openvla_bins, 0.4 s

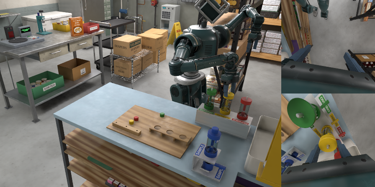R 515 -1 1360, 7 94 35, 81 -26 52, 55. L 821 -330 1737, -1 88 47, 72 -32 62, 110. Base. Camera 861, 1 -88 -47

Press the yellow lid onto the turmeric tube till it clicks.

128 132 130 128 128 128 160 128 128 128 128 128 128 255 128 128 128
